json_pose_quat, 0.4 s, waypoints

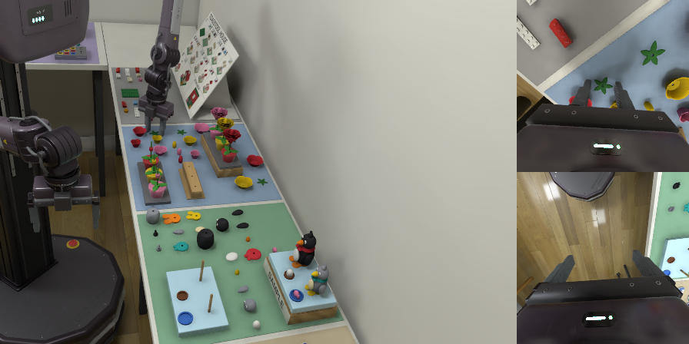R 389 -223 174, 0 0 -100, 71 71 0, 110. L 135 396 12, 0 0 -100, 99 15 0, 43. Base. Camera 1048 -773 975, -32 74 -59, 85 49 16
{"right": {"position": [0.389, -0.223, 0.174], "rotation": [0.002, -0.383, -0.924, 0.000], "gripper": 0.110}, "left": {"position": [0.135, 0.396, 0.012], "rotation": [0.001, -0.652, -0.759, 0.002], "gripper": 0.043}, "base": [0.000, 0.000, 0.000]}

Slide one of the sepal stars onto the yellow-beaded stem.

{"right": {"position": [0.390, -0.223, 0.174]}, "left": {"rotation": [0.000, -0.652, -0.758, 0.004], "gripper": 0.037}}
